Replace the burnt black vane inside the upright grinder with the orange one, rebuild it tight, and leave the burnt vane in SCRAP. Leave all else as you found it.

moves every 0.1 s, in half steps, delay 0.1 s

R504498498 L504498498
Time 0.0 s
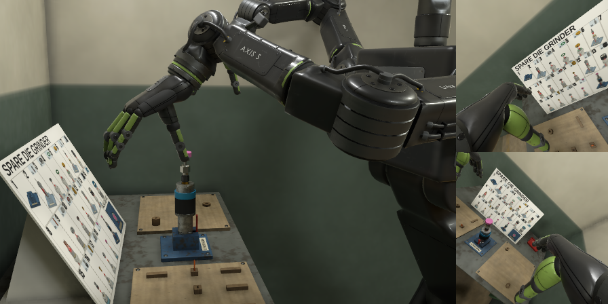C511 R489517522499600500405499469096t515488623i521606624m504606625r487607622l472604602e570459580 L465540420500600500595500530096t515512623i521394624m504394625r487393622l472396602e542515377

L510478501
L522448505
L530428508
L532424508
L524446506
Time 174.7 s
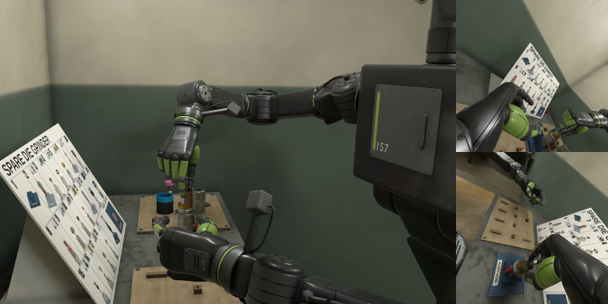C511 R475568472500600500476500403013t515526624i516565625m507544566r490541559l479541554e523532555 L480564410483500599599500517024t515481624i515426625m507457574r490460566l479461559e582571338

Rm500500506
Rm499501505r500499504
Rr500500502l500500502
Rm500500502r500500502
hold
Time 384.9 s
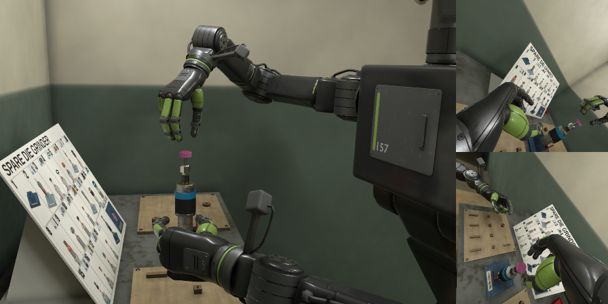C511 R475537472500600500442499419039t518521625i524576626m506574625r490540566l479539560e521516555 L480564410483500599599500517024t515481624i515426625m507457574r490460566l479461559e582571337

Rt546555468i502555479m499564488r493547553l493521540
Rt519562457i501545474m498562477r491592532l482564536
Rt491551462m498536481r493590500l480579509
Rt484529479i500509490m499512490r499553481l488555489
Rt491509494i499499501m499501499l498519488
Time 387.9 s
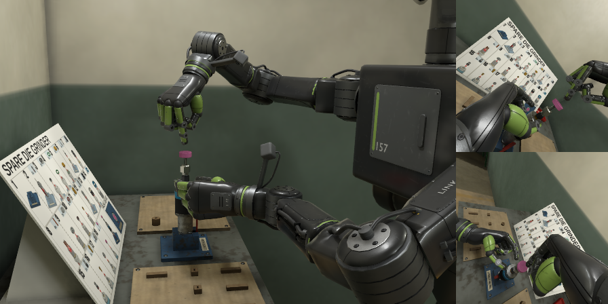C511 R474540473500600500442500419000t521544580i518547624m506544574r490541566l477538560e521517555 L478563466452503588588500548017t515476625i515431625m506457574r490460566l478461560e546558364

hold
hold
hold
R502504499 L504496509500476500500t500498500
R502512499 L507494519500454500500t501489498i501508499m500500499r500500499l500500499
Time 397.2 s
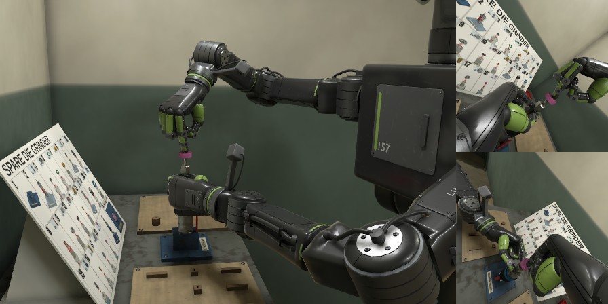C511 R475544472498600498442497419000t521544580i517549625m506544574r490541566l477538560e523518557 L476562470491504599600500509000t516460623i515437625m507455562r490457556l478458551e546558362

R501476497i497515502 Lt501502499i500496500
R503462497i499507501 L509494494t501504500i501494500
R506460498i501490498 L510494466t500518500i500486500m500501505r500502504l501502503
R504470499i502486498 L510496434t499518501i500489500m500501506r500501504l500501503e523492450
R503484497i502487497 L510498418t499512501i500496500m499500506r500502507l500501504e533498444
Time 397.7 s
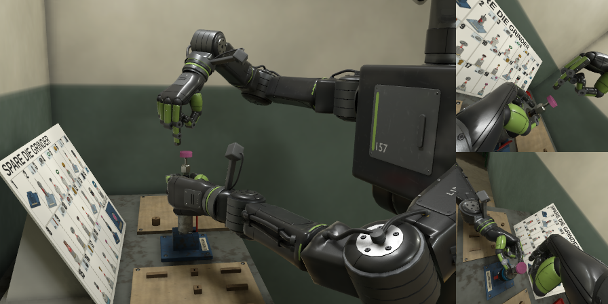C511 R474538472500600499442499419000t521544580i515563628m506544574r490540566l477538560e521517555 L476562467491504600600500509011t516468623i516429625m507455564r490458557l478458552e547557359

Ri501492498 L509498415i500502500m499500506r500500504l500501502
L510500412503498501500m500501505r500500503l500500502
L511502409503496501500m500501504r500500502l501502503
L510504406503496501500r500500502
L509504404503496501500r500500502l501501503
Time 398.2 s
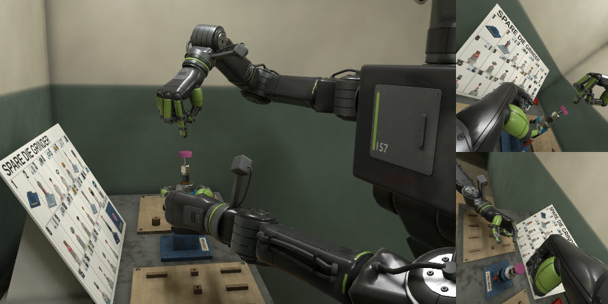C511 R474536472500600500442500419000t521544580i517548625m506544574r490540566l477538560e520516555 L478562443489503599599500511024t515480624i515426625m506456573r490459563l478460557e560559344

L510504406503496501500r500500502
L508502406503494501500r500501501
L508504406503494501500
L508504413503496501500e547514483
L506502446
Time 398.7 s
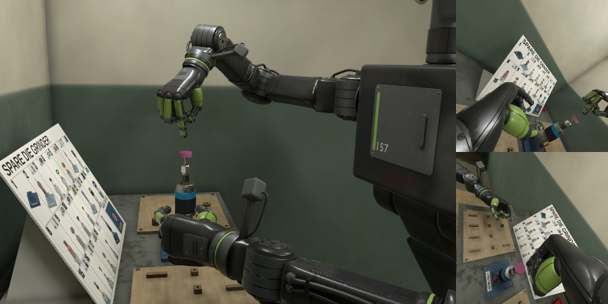C511 R474536472500600500442499419000t521544580i517548625m506544574r490540566l477538560e520516555 L479564417484501599599501516024t515480624i515426625m506456574r490460566l479461559e577565335

L503498481
hold
hold
hold
hold
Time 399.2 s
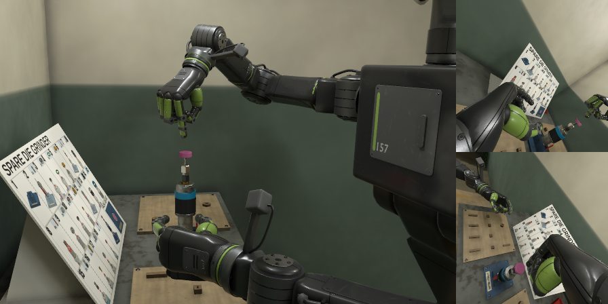C511 R474536472500600500442500419000t521544580i517548625m506544574r490541566l477538560e520517555 L480564410484500599599501516024t515480624i515426625m506456574r490460566l479461559e580566334

R504494499 L499496539500502500500t500495500i500504500
R506494500502500499500 L495494579499504498500
R505512502 L495490595
R503528501 L494490593497502499500t500496499i500504499
R504522500 L494492593497504499500t501480495i502520495m500500498r500500498l500499498
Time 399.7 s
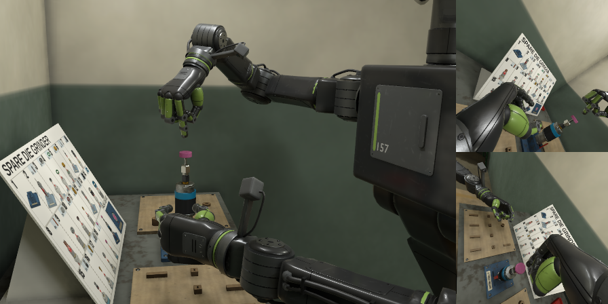C511 R475537472500600500442500419000t521544580i517548625m506544574r490541566l477538560e520517555 L479563424486501599599500514018t516476624i516429625m506456574r490460566l479461559e572564337

L495492590497504499500t500493499i500507499m500500501r500500499l500500499
L497492590497504499500t502480494i503519494m500500498r500500498l500500498
L496494586t499512503i498489503m500500502r500500501l500500501
L495496573498502501500i498488503m500500501e456490546
L497498562r500500502
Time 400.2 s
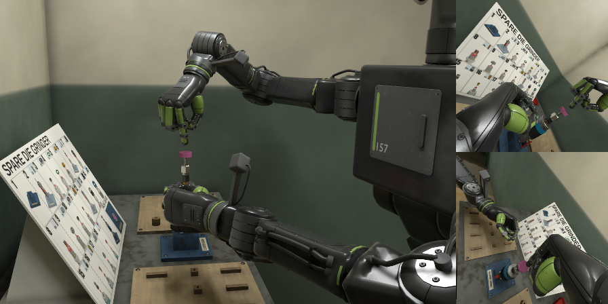C511 R475540473500600500442500419000t521544580i517548625m506544574r490541566l477538560e521517555 L477561450489502599599499511000t516460621i517445622m506457573r490460564l479461558e555557347

L496500555
L497498551
L499498530
L502498510
R503498497 L504498499
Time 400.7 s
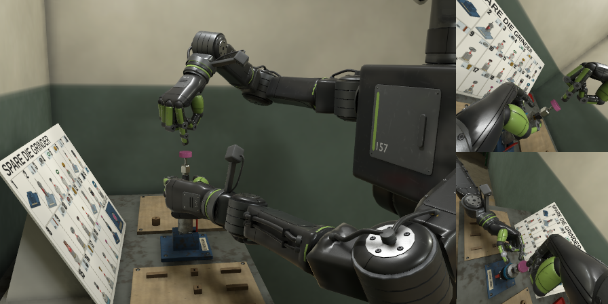C511 R475540473500600500442500419000t521544580i517548625m506544574r490541566l477538560e521517555 L475562464490503599599500510017t515476625i515431625m506457574r490460566l479461559e548556357

hold
hold
hold
R503510501 L499500513500504500500t500495499i500503499
R505518502 L496502527500506500500t501485497i501512497m500500498r500500498l500500499
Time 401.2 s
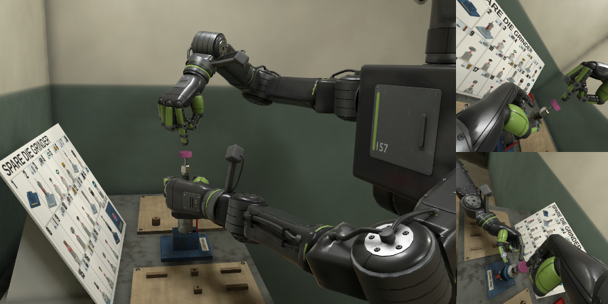C511 R475540472500600500442500419000t521544580i517548625m506544574r490540566l477538560e521517555 L476562464490503599599500510017t515476625i515431625m506457574r490460566l479461559e548556357

R505514502 L497502529500504500500t501493499i501505499m500500499r500500499l501500500
L498500522500502500500t501486496i502513497m500500498r500500498l500500498
L502498510t499509502i499494502m500500502r500500501l500500501
Lt499511502m500500502
R503496497 Lt499514502i498490502
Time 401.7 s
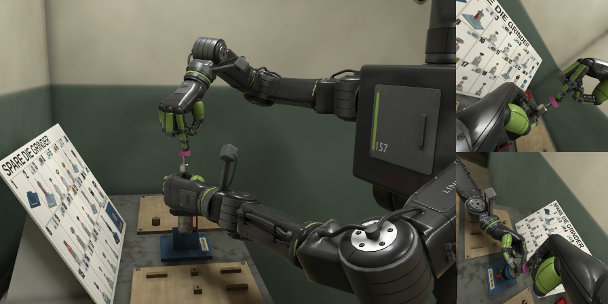C511 R475543473500600500442500419000t521544580i517548625m506544574r490541566l477538560e522518556 L474562470493503600600500507000t516464622i517441623m506457573r490460565l479461558e546557362

L503496501t500505501i499496501
Lt500499500i500499500
hold
hold
hold
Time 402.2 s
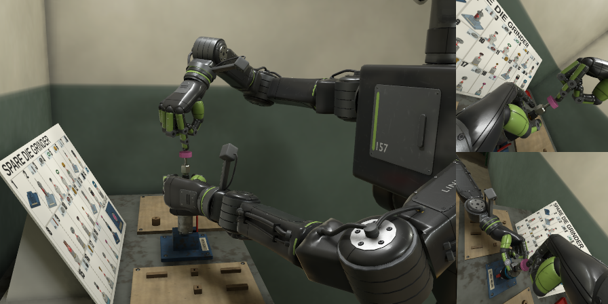C511 R475543473500600500442500419000t521544580i517548625m506544574r490541566l477538560e522518556 L474562471493503600600500507014t515474624i515433625m506457575r490460566l479461560e545557363

hold
R504498499 Lt500495500i500504500
hold
Lt500495500i500504500
Lt500496500i500505500
Lt500496500
Lt500495500i501505500
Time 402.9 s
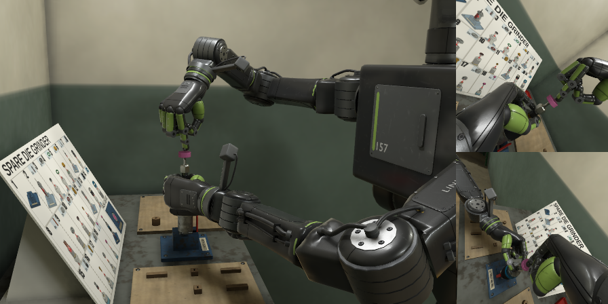C511 R475543473500600500442500419000t521544580i517548625m506544574r490541566l477538560e522518556 L474562471493503600600500507005t515468625i515439625m506457575r490460566l479461560e545557363

Lt500496499i501504499
Lt502476490i504523490m500500498r500500498l500500498
Lt505460478i508538477m500500497r500500497
Lt507453470i510544469m500500497r500500497l501500497
L504498499t507455471m500500497r500500497
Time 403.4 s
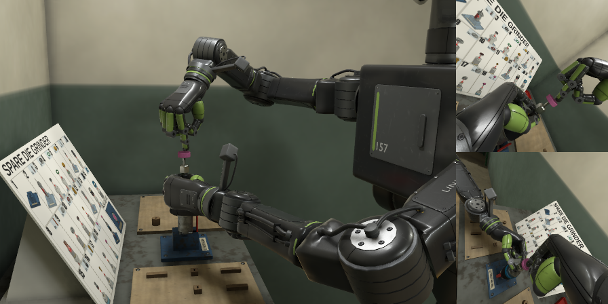C511 R475543473500600500442500419000t521544580i517548625m506544574r490541566l477538560e522518556 L474562471493503600600500507000t515464624i516441625m506456572r490460564l478461558e545557363

L508498499i511545468m500500497r500500497l501499498
L508498499t506458474i511547467m500500497r500500497l501499498
L506498498t506461476i512549466m500500497r500500497l500500498
Li512550465m500500497l500500498
Lt506463477i512551465m500500497r500499497l500500498
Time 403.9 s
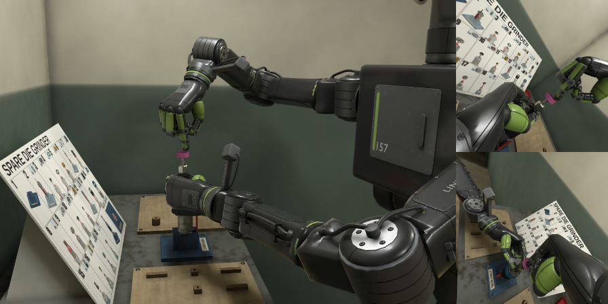C511 R475543473500600500442500419000t521544580i517548625m506544574r490541566l477538560e522518556 L475562471493503600600500507000t516459622i515436625m507456568r490460559l479460554e545557362

hold
Lm500500497l500499498
hold
Lm500499498r499499499
hold
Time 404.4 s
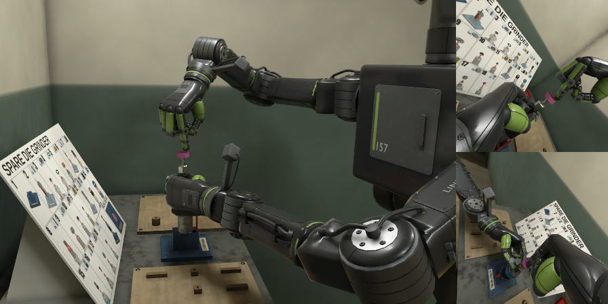C511 R475543473500600500442500419000t521544580i517548625m506544574r490541566l477538560e522518556 L475562471493503600600500507000t516459622i515436625m507456563r490459557l478459551e545557362

hold
R504500499 Lr500498499l500499499
R504504499
R502510499
R502514499
R503518501
R503522501
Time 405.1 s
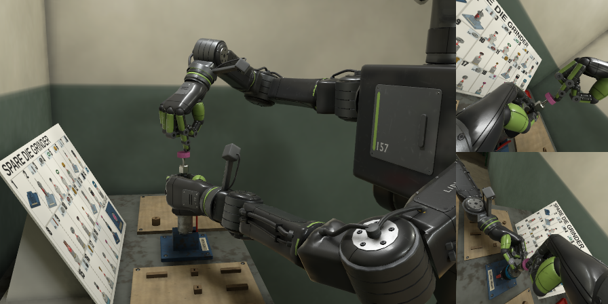C511 R475544472499600500442499419000t521544580i518545623m506544574r490541566l477538560e522518556 L476562471493503600600500507000t515459622i515436625m507455563r490457556l478458550e545557362

R503528501
R503532501
R501534504 L496500495
R502536506i498511504
R502538506i498513505
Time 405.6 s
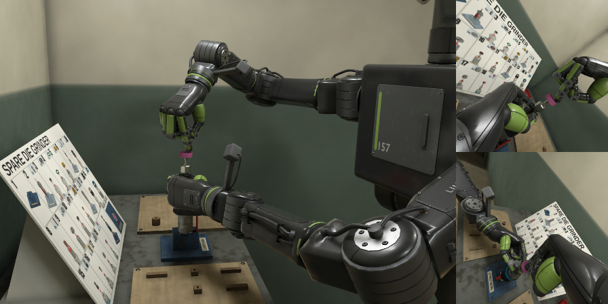C511 R475544472499600499442498419000t521543580i519539621m506544574r490541566l477538560e522519556 L476562471494503600600500506000t515459622i515437625m507455563r490457556l478458550e546557363

Ri498514505
R502540506i497515505
Ri497515506
R502540506i497519507
Ri496521508
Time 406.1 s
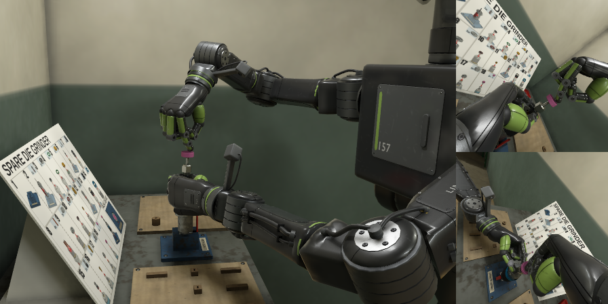C511 R475545472499600498442498419000t521544580i519536619m506544574r490541566l477538560e523519557 L477562471494503600600500506000t515460622i515437625m507455563r490457556l478458550e545557363

R502540506i496523508
Ri495525509
Ri495526509
Ri495527509
Lt507463477i512551464
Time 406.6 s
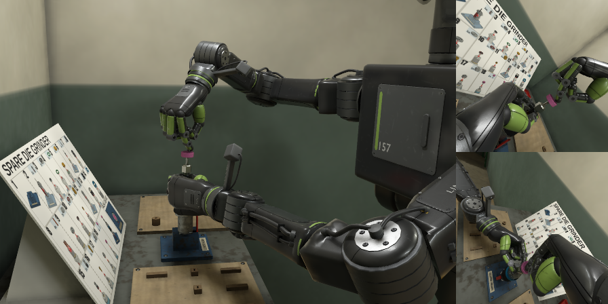C511 R475545472499600498442498419000t521544580i519538620m506544574r490540566l477538560e523519556 L476562471494503600600500506000t515460622i515437625m507455563r490457556l478458550e545557363

hold
hold
Ri496524506
R500544504i496525506
R500542504 L494502496500506500500
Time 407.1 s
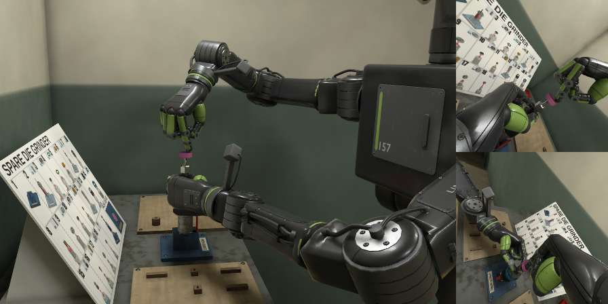C511 R476544472498600498442498419000t521544580i518541622m506544574r490540566l477538560e523519557 L476562471493503600600500507000t515459622i515437625m507455563r490457556l478458550e545557363

Ri496526505 L492504497500516500500
R500544504 L493508499500520500500
R500544504i496526505 L495512498500520500500
L494512496500522500500
Ri496527505 L494510496500522500500
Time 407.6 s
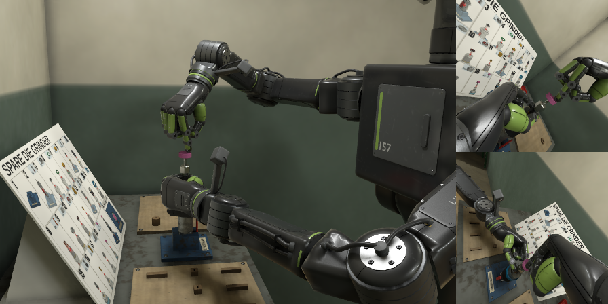C511 R476544472498600498442497419000t521544580i518544623m506544574r490541566l477538560e523519557 L476563470508503600600501492000t517460622i516437625m507455563r490457556l478458550e547562366

Ri495527505 L495508498499522498500
Ri495527505 L493508499499522498500
R497542503i495528505 L493508499499522498500t505463478
Ri495528505 L495508498499520498500
Ri495528504 L497508499499516498500
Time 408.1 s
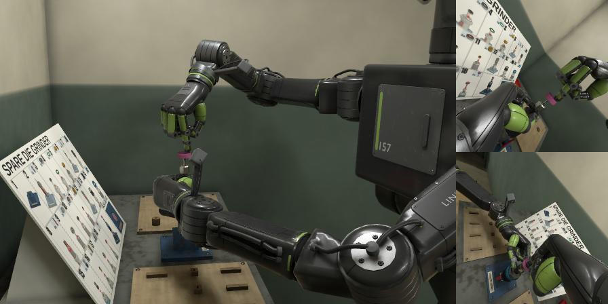C511 R476544472498600498442497419000t521544580i517546624m506544574r490541566l477538560e523519557 L475563470527503596596500473000t517461623i516438624m507455563r490457556l478458550e546564372

R498544505i495528504
hold
R497542503 L500506500498502501500t504462477
R497542503
hold
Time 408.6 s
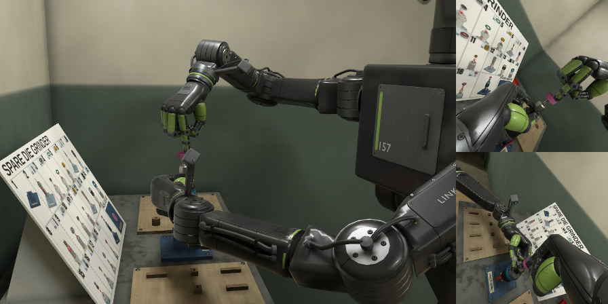C511 R476544472498600498442497419000t521544580i517548625m506544574r490541566l477538560e523519557 L475563470531503595595501469000t517461623i516438624m507455563r490457556l478458550e545563374

L502508499
hold
hold
L500508500499510498500
L498508501499518498500e481480518
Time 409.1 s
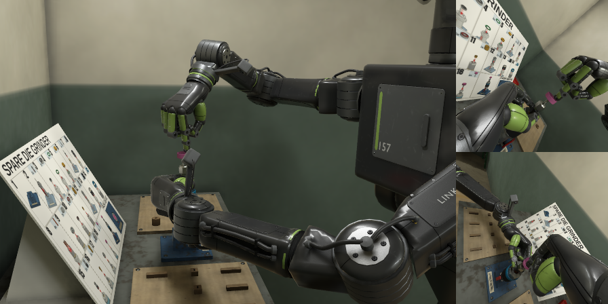C511 R476544472498600498442497419000t521544580i517549625m506544574r490541566l477538560e523519557 L475563470532503595595501468000t517460623i516437624m507455563r490457556l478458550e545563374

Ri496525503 L496508501497522499500e475470523
L496506500498522501500e476470531
L496506500500522500500t503462477
Ri496524503 L496506500500524500500
L496506501498524501500
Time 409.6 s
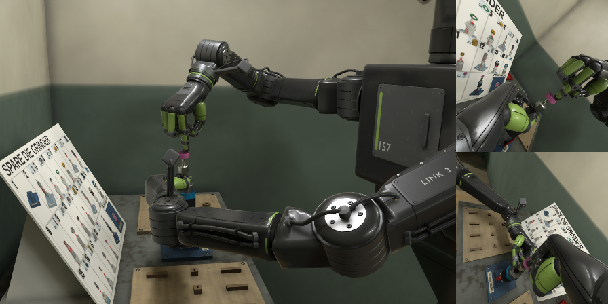C511 R476544472498600497442497419000t521544580i517550625m506544574r490540566l477538560e523519557 L474563470548502588588501452000t517461623i516437624m507455563r490457556l478458550e540556382

Ri496522503 L496506500498522501500
L497506499497516499500
L499506498499510498500
Ri497520503
hold
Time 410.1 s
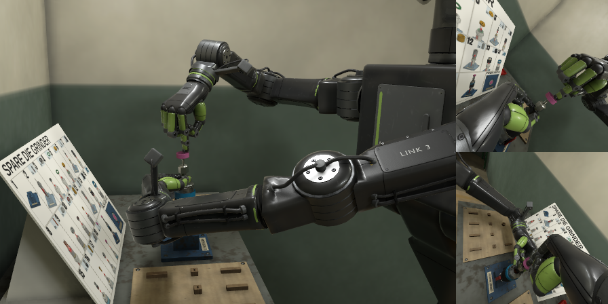C511 R476544472498600497442496419000t521544580i517551625m506544574r490541566l477538560e523519557 L474564470559502580580501441000t517461623i516438624m507455563r490457556l478458550e535545400

Ri497519503
Ri497518503
Lt502463479i511549468
R499538503i497517503 L501504497t500481492i505527489
R499532503 L501502497t500501500i500499500
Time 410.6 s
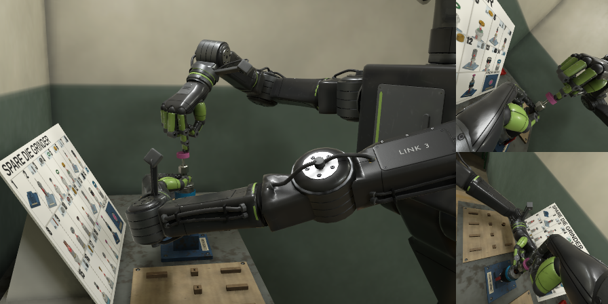C511 R476544472498600497442496419000t521544580i517550625m506544574r490541566l477538560e523519557 L475563470560502580580501440000t517461623i516438624m507455563r490457556l478458550e535545401

R497518503 L501502497t500502500i500497500
R497502503 Lt500503499i500495500
R498484501i498512502 Lt499517500i500489500m500501503r500502502l500501502
R501468497 Lt499517501i500486501m500501507r500501504l500501503
R505466496i501491498 Lt499513501i500491501m500502507r500502507l501502506
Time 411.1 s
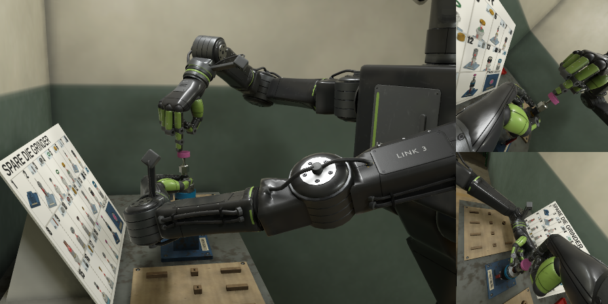C511 R475541473500600500442500419000t521544580i515563628m506544574r490541566l477538560e522518556 L474564470560502580580500440015t516472624i515428625m507456565r490458557l478459552e535546399

R506480498i502487497 Li500501500m500500506l500501503
Lm500500504r500500504l501502503
R504498499i501496499 Lm499499503r500500502l501501503
Ri500501500 Lr500500502l501501503
Ri500501500 Lm500500501
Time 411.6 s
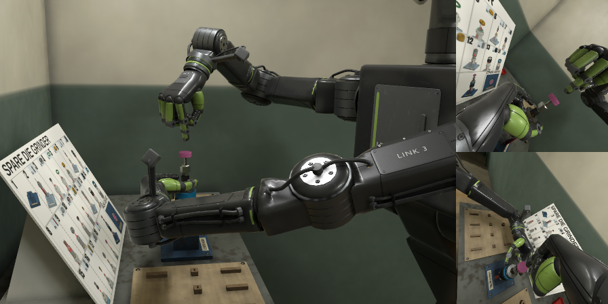C511 R475538472500600500442500419000t521544580i517547624m506544574r490541566l477538560e520517555 L474564470560503580580500440025t515481624i515426625m506456573r490459564l479461558e535546399

L506496498r500500502l500500501
R504496500 L505496496498498501500m500500501r500501501
R509486507i500502501 L502496488498490501500
R516478513 L499496481501482502500
R519474516 L499494477500480500500
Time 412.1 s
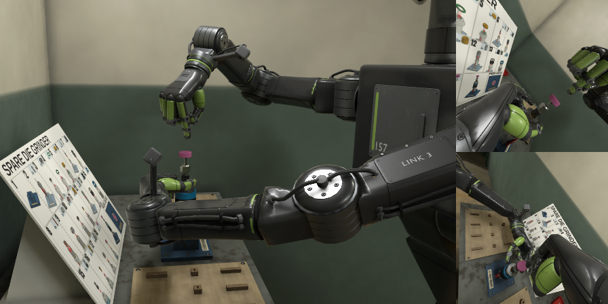C511 R476536474500600500442500419000t521544580i518546624m506544574r490541566l477538560e521517555 L473564469556504583583500444025t515481624i515426625m506456574r490460566l479461559e535549393

R521474520i499501500 L499494477500478500500
R533478539 L496496467500470500500
R550484562 L491496450502460499500
R562486574 L493494434502456499500
R566486575 L500494425503458501500
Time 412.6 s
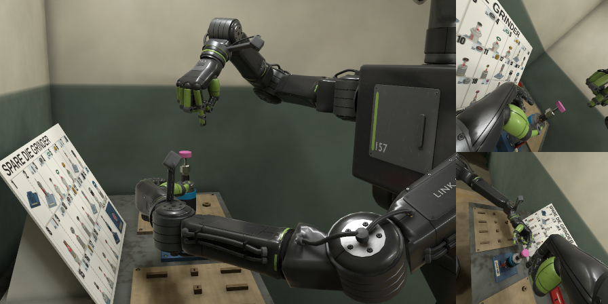C511 R485531485500600500442500419000t521544580i518545624m506544574r490541566l477538560e530516562 L469563459530503595595500470025t515481624i515426625m506456574r490460566l479461559e543559371

R566486575i500502501 L512498418504466500500
R564486574 L523500411504474499500
R544490551 L528500409502480499500
R519494520e523508508 L531500410503482501500
L531504410503482501500
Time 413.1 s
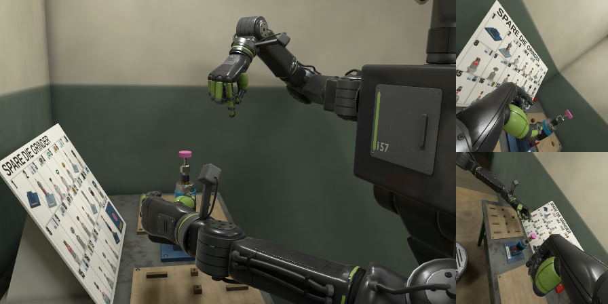C511 R500529503499600500442500419000t521544580i518547624m506544574r490540566l477538560e555516572 L473563435502502600600500498025t515481624i515426625m506456574r490460566l479461559e559564349

L531504410502482499500
L533500411502482499500
L534500413503482501500
L526500440501488502500
L510498477
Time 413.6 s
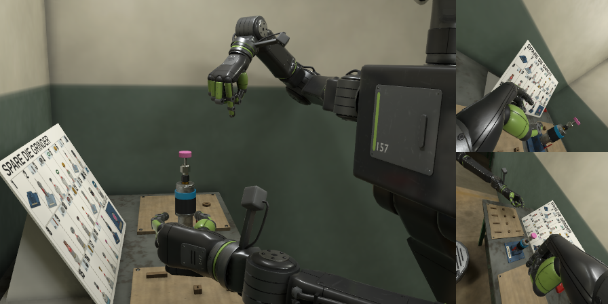C511 R500529503500600500442500419000t521544580i518547624m506544574r490540566l477538560e555517572 L480564411484500599599500516025t515481624i515426625m506456574r490460566l479461559e578566335

L501498497
hold
hold
hold
hold
